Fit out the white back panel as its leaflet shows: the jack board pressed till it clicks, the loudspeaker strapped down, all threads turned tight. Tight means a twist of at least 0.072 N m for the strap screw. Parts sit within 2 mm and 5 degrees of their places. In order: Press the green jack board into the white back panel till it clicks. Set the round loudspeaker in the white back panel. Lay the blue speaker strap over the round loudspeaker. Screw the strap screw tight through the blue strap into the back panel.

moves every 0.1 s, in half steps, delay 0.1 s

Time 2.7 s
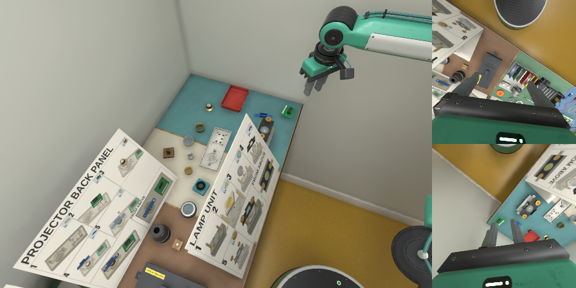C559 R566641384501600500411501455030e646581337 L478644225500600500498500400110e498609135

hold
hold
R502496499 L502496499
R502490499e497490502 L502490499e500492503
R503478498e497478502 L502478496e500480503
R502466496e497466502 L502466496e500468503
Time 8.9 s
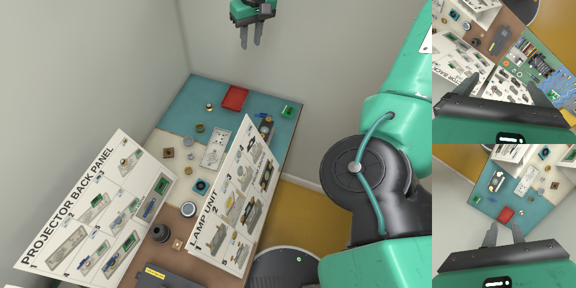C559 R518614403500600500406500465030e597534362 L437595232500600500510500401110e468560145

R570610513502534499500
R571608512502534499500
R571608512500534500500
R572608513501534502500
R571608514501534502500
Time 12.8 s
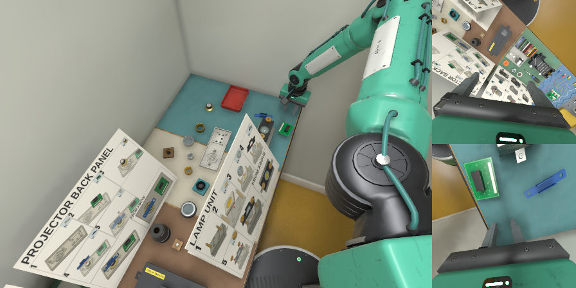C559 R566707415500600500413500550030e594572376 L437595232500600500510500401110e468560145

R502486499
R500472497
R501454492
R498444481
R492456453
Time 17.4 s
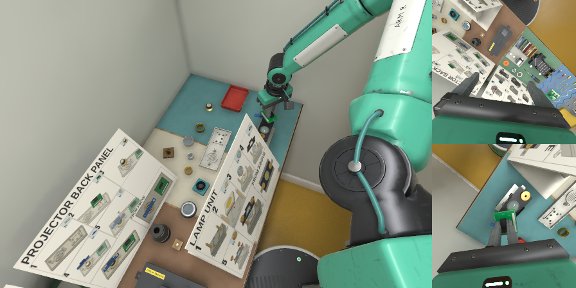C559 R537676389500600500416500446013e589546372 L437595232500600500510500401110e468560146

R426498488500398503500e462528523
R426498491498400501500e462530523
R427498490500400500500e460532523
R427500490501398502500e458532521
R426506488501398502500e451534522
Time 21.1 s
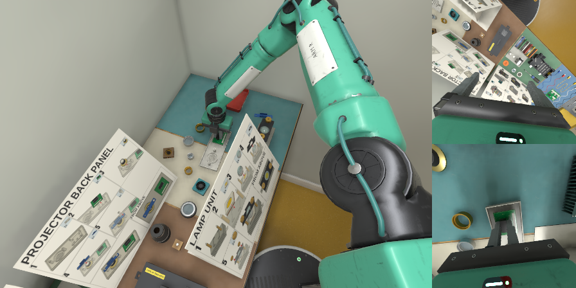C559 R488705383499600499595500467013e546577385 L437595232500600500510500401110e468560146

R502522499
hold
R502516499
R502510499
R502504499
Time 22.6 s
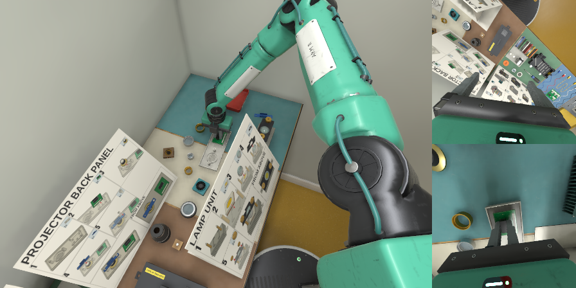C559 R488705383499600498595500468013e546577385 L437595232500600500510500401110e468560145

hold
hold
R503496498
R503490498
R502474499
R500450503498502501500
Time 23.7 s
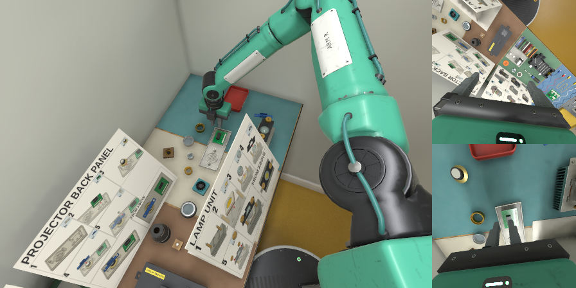C559 R486690391499600498593500463021e554571385 L437595232500600500510500401110e468560145

R468496614503518500500
R470504610503516500500
R476520595502514499500
R482530573502510499500
R488528544503506500500
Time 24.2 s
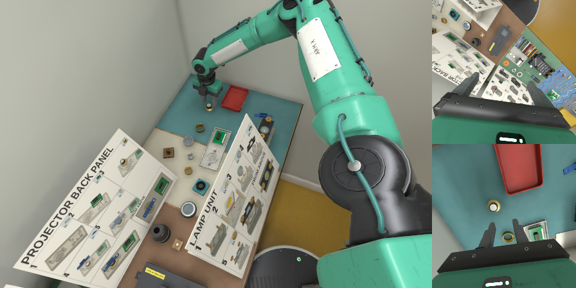C559 R479691419500600499587499451039e544578385 L437595232500600500510500401110e468560145

R497518520503504500500
R502508503
R504500499503500500500
hold
hold
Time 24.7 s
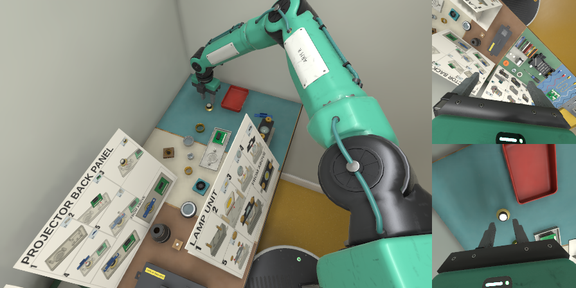C559 R477696425500600500586500448039e539583385 L437595232500600500510500401110e468560145

hold
hold
hold
hold
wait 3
R502506499
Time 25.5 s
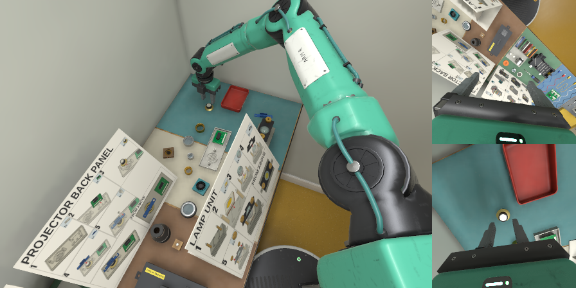C559 R477696425500600500586500448039e539583385 L437595232500600500510500401110e468560145

R502516499
R500536500
R500548500
R499542498
R502526499
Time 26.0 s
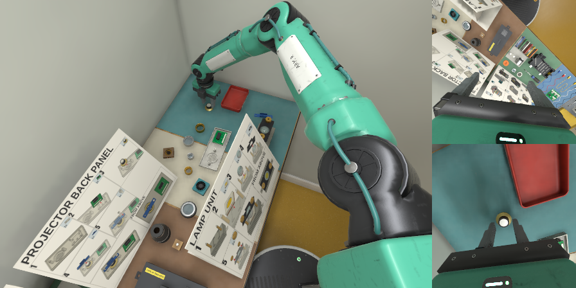C559 R477704425500600500586500448039e535587384 L437595232500600500510500401110e468560145

hold
R503500498
hold
hold
R502496499500500500461
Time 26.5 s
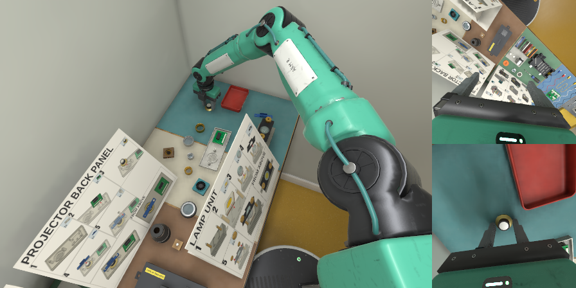C559 R477707425500600500586500448039e533590383 L437595232500600500510500401110e468560145

hold
hold
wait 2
R503490498
R502478499
R502452499
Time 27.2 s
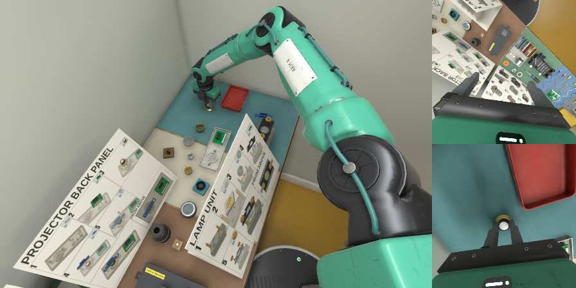C559 R477706425500600500586500448024e533589383 L437595232500600500510500401110e468560145

R501430494
R504416482500502500500
R505416464
R508438434500504500500
R508464407498506501500e545476504
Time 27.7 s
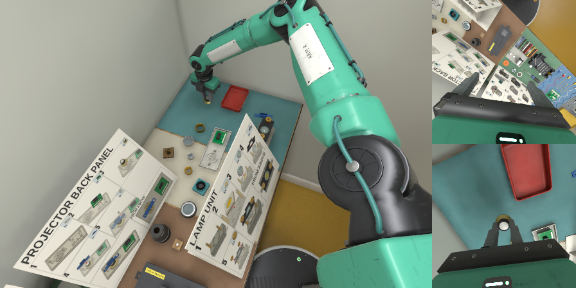C559 R477690422500600501585500448024e543579385 L437595232500600500510500401110e468560145

R509484386498506501500e536486501
R509492376498506501500
R511498372499508498500
R511502372499508498500
R511514372499508498500
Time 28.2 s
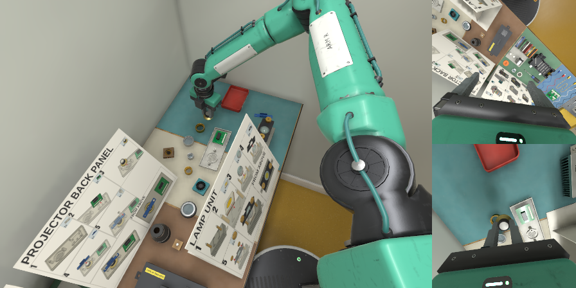C559 R479685394500600501582501443024e553573385 L437595232500600500510500401110e468560145

R512530376498506501500
R512546389498506501500
R510556407
R506544438500504500500
R506526468500502500500
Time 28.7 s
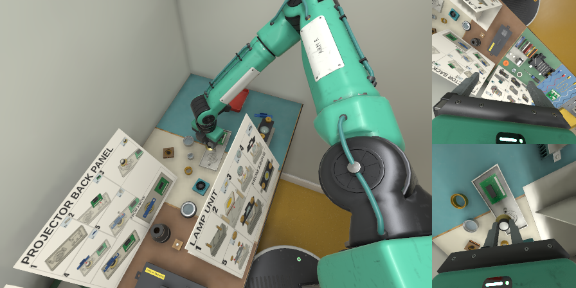C559 R481694364500600500579500438024e547577385 L437595232500600500510500401110e468560146

R503508488
hold
hold
hold
R502498499
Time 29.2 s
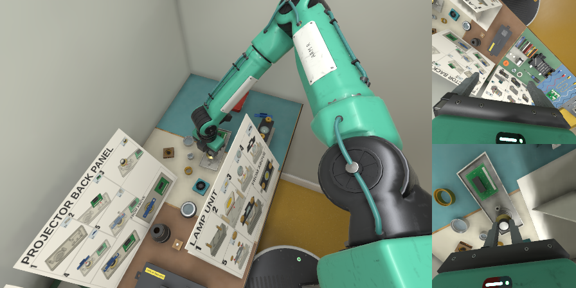C559 R482698360500600500578500438024e544579385 L437595232500600500510500401110e468560145

hold
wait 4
R504502499
R504508499500502500500
R504516499
R504520499
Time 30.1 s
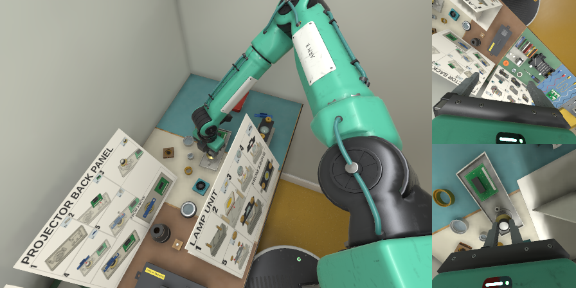C559 R482699360500600500578500437024e543579385 L437595232500600500510500401110e468560145

R503520498
R502516496
R502510499
R502508499
R503506498
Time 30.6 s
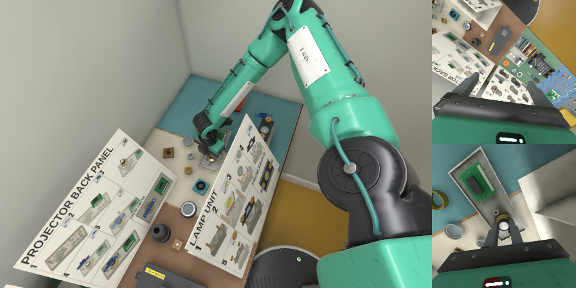C559 R482704360500600500578500437024e541582385 L437595232500600500510500401110e468560145

R503506498
R502504499
R502502499
hold
R503500498
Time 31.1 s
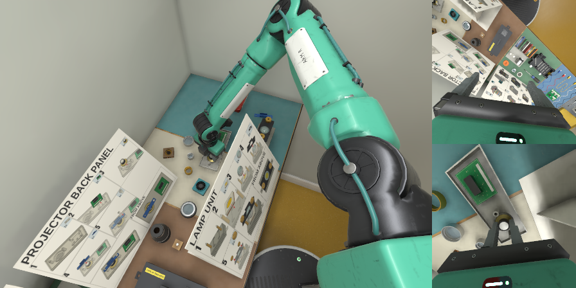C559 R482706360500600500578500437024e540583385 L437595232500600500510500401110e468560145

hold
hold
R502498499
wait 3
R502498499500500500515
hold
hold
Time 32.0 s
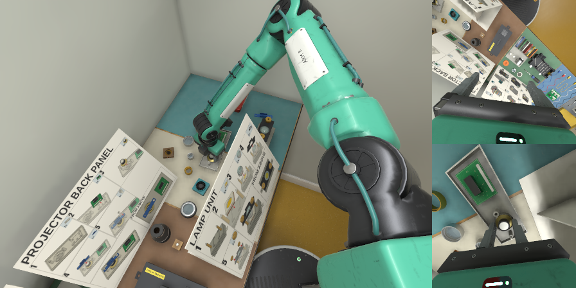C559 R482706360500600500578500437039e540583385 L437595232500600500510500401110e468560146

hold
R503494498
R503486498
R502468499
R502440503500502500500
R509422518500508500500
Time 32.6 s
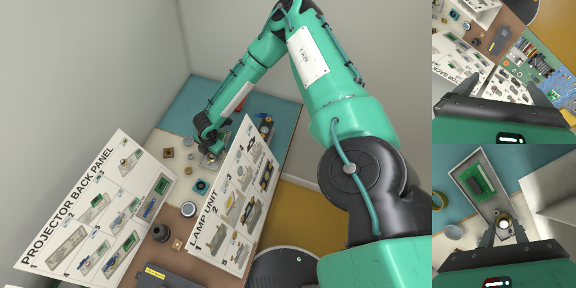C559 R482703360500600500578500437039e541581385 L437595232500600500510500401110e468560145

R520424547500518500500
R535444576500530500488
R550470603500540500500
R563488610500548500500
R574496609500550500500e545472494
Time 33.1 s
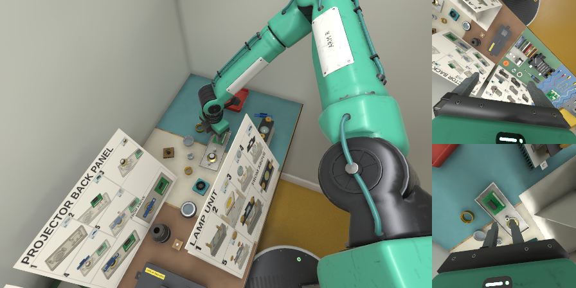C559 R488688375500600500563500423027e555569385 L437595232500600500510500401110e468560145

R584498599501552502500
R594498589501552502500
R606496578502550499500
R613496568502550499500
R616504558500550500500e542484489
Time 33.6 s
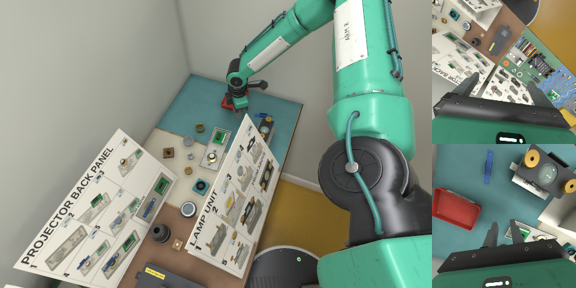C559 R511688401500600500522500402027e566560382 L437595232500600500510500401110e468560145

R614522545500544500500e532498493
R594534529500534500500e517512500
R562532516502522499500e502516503
R530524507502510499500
R513510500500504500500
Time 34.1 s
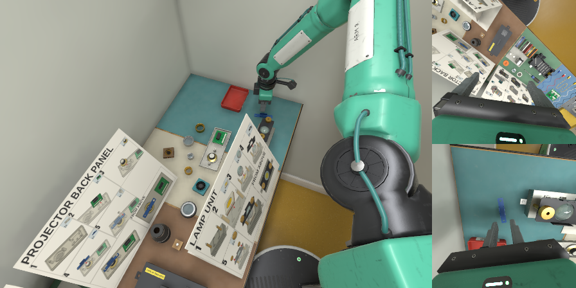C559 R536694412500600500487500401027e574560381 L437595232500600500510500401110e468560145

hold
hold
hold
hold
hold
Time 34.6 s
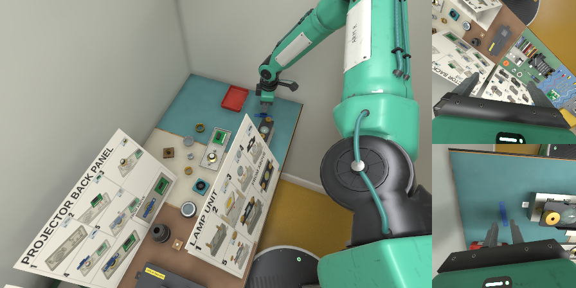C559 R537695412500600500485500401027e574561381 L437595232500600500510500401110e468560145

hold
R502508499
R503520498
R503542498
R503558498
R503550500
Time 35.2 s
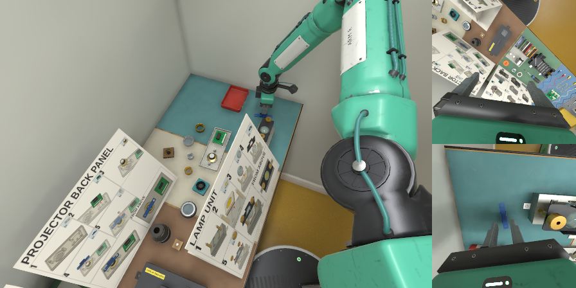C559 R538700412500600500485500401027e571564382 L437595232500600500510500401110e468560145

R503530500
R503512498502500499500
hold
hold
hold
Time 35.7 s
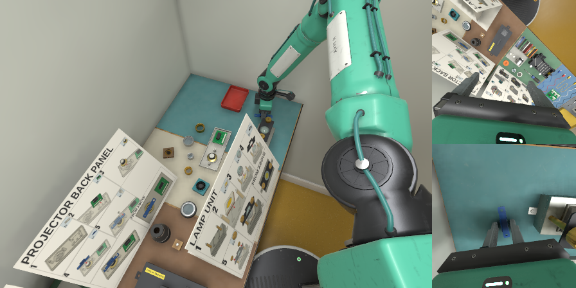C559 R538709412500600500485500401027e566569384 L437595232500600500510500401110e468560145

R502498499500500500473
hold
hold
hold
R502496499
R502490499
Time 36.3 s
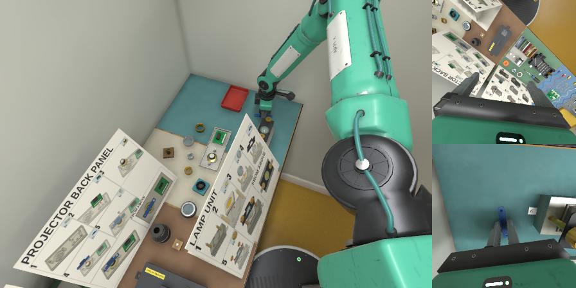C559 R537709412500600500485500401015e566569384 L437595232500600500510500401110e468560145

R502478499
R502454496
R499430496500498500500
R487416492500492500500
R466418488498484501500
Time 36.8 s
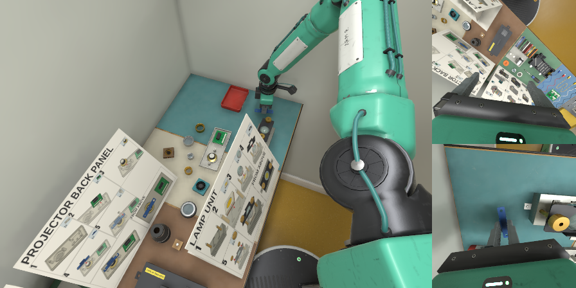C559 R537698412500600500486500401015e571563382 L437595232500600500510500401110e468560145

R433440478498468501500
R408466467500452500500
R392488453500442500500
R392496443500438500500
R398498431498438501500
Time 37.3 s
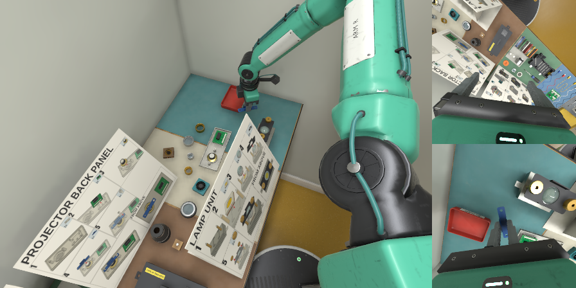C559 R516687404500600500524500403015e570558381 L437595232500600500510500401110e468560146

R405496424500438503500
R415498414500436503500
R424500405500436500500
R430510397500438500500
R438524394500440500500
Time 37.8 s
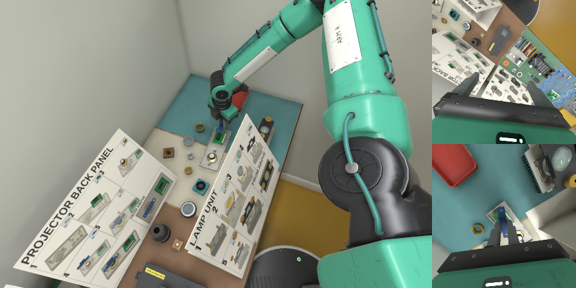C559 R492687383500600500573500432015e559565384 L437595232500600500510500401110e468560145

R453544398498444501500
R467554410498454501500
R480544437498470501500
R492526466501484502500
R499510486
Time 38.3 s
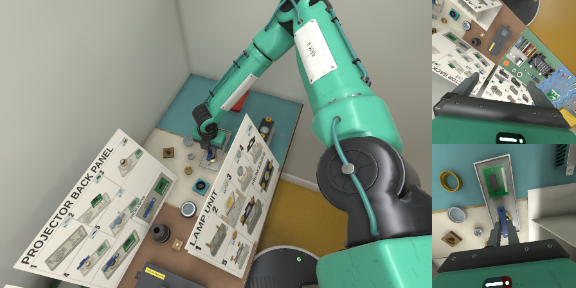C559 R482698361500600500594500466015e545578385 L437595232500600500510500401110e468560145

hold
hold
hold
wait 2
R503496500
hold
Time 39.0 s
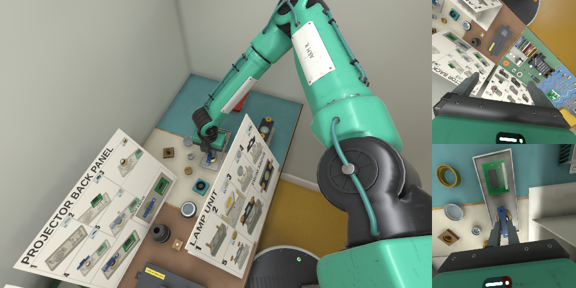C559 R482699360500600500595500467015e543579385 L437595232500600500510500401110e468560145

hold
R502498499
hold
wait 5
R503500498502500499500
R503504498
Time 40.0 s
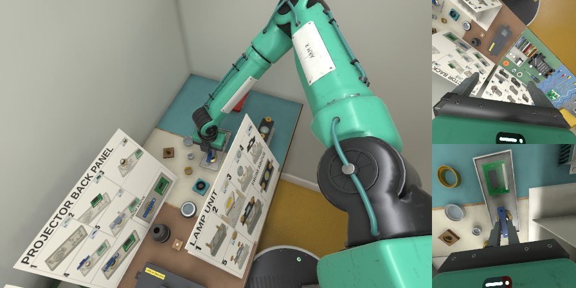C559 R482699361500600500594500467015e543579385 L437595232500600500510500401110e468560145

R503506498
R503506498
R503506498
R502506499
R502506499
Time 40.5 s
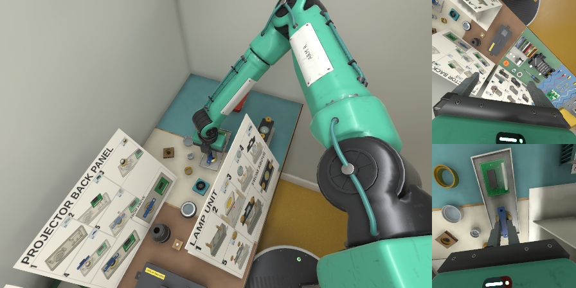C559 R482701361500600501594500467015e542580385 L437595232500600500510500401110e468560145

R500504497
R502504496
R503502498
hold
hold
R502498499
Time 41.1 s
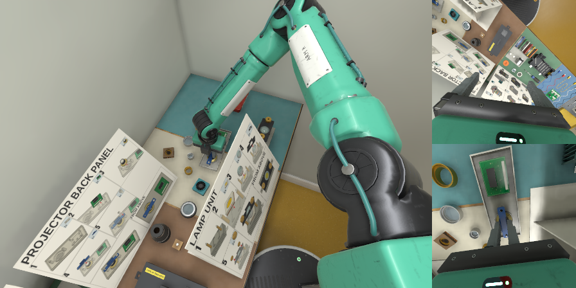C559 R482702360500600501594500467015e541581385 L437595232500600500510500401110e468560145

hold
hold
hold
R502498499501500502512
hold
R502498499500500500500
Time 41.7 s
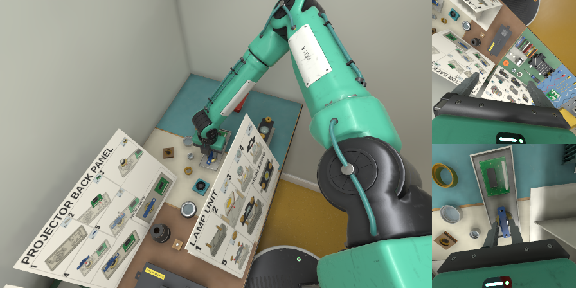C559 R482703361500600501595501467027e541581385 L437595232500600500510500401110e468560146

hold
hold
R503492498
R503486498
R501464492500498500500
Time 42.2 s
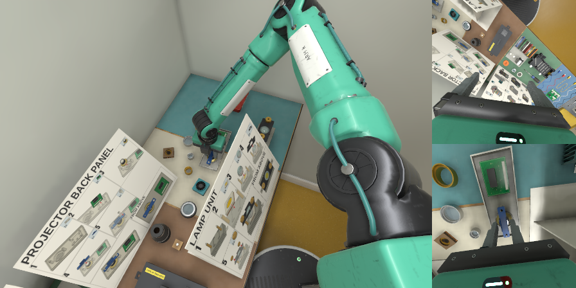C559 R482702361500600501594500467027e542581385 L437595232500600500510500401110e468560145

R498442484500494500500
R490434460500484500500
R481442432500474500491
R471464404500466500500
R466484391500460500500
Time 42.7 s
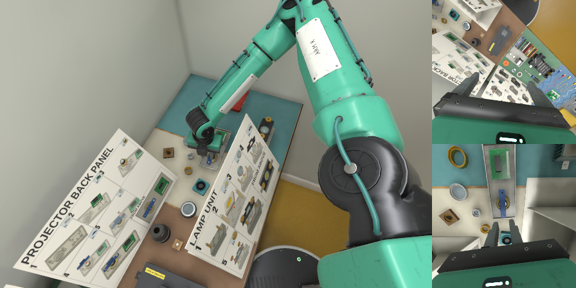C559 R479689350500600501598500481018e545577385 L437595232500600500510500401110e468560145

R464496382499456498500
R466498381500454500500
R464498379498454501500
R466496381498456501500
R466496381500456500500e408562461
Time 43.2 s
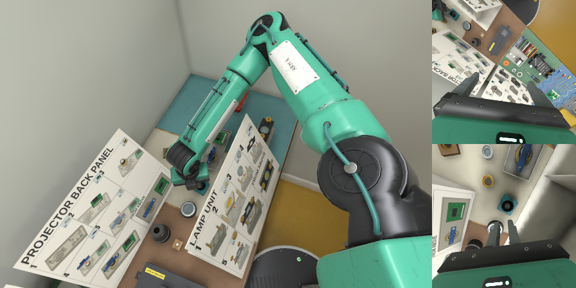C559 R469688320500600500598500521018e528592382 L437595232500600500510500401110e468560146

R466498381500454500500e402556453
R463500380500454500500
R465504384500456500500
R471518394500462500500
R476532411498468501500
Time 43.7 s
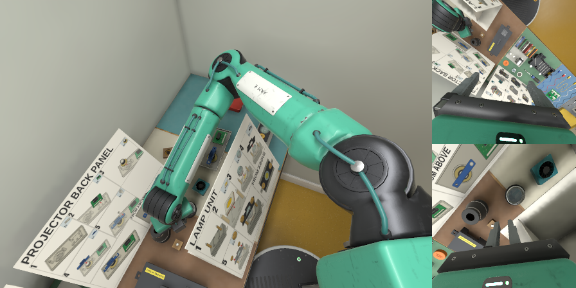C559 R459689289500600500581499558018e504607369 L437595232500600500510500401110e468560146

R484534439498478501500
R493526468500488503500
R500514487500494500500
R504504495500498500500
R502498499
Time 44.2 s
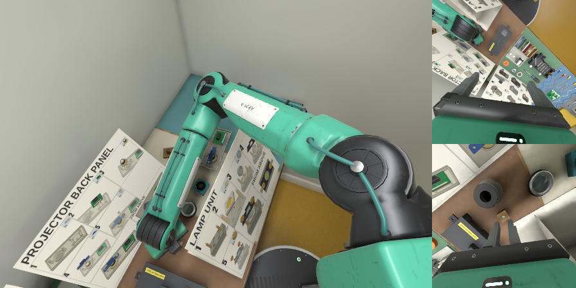C559 R456696278501600500572499569018e494615359 L437595232500600500510500401110e468560146

hold
hold
hold
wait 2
R502506499
R502516499
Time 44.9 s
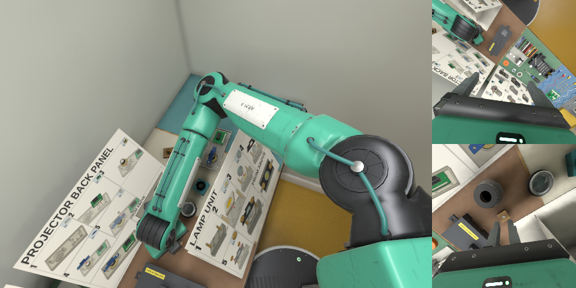C559 R456696278500600500572500569018e494615359 L437595232500600500510500401110e468560146

R499536498
R499548498
R502542499
R502524499
R502510499
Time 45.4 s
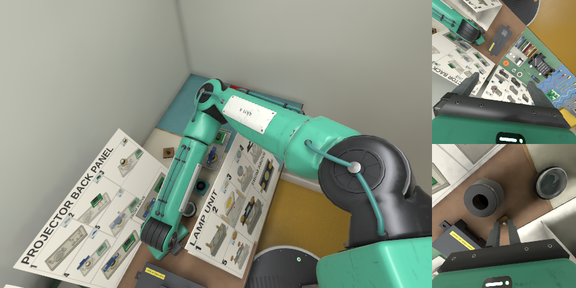C559 R455705279500600500572500569018e494619357 L437595232500600500510500401110e468560146

hold
hold
hold
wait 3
R503502498500500500482
hold
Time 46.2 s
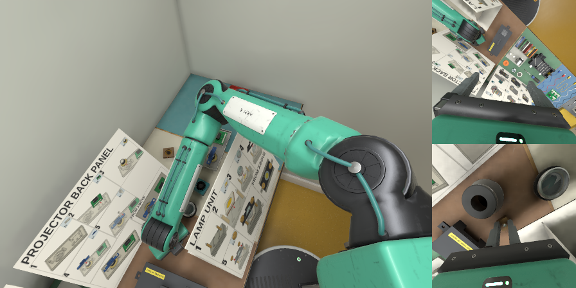C559 R455706279500600500572500569018e494620357 L437595232500600500510500401110e468560146

hold
hold
R502498499
R502490499
R502468499
R502438499
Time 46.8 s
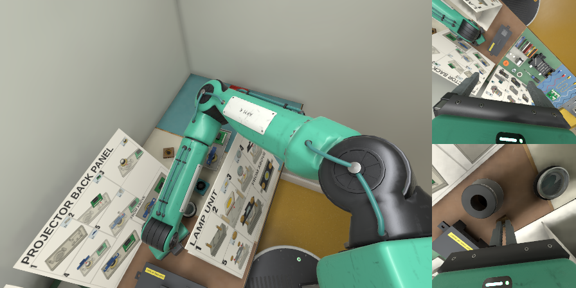C559 R455706279500600500572500569008e494620357 L437595232500600500510500401110e468560146

R506420508500502500500
R511416524500506500500
R520432553500512500500e535448546
R528458584500518500500
R536480605502522499500
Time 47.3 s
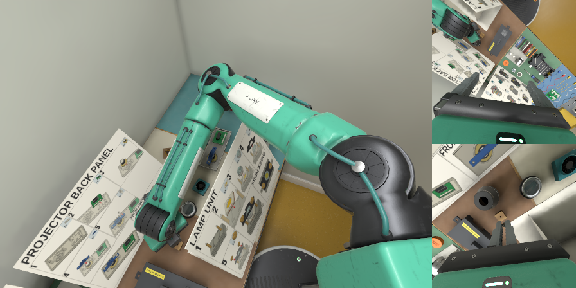C559 R457688284500600500575500566008e498610364 L437595232500600500510500401110e468560146

R540492617502526499500
R542498619500526500500
R542498619500526500500
R542498619500526500500
R540498620502526499500
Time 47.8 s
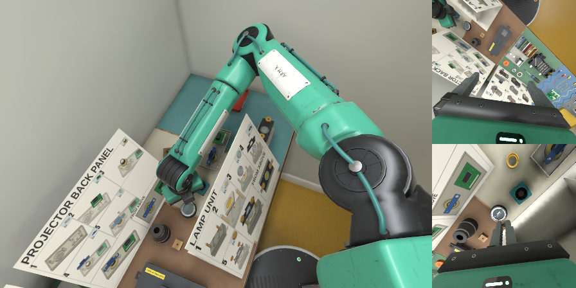C559 R467686314500600500588500547008e522595380 L437595232500600500510500401110e468560146

R540498620502528499500
R543500620500528500500
R542506619500526500500
R542520619500526500500
R538538611502524499500
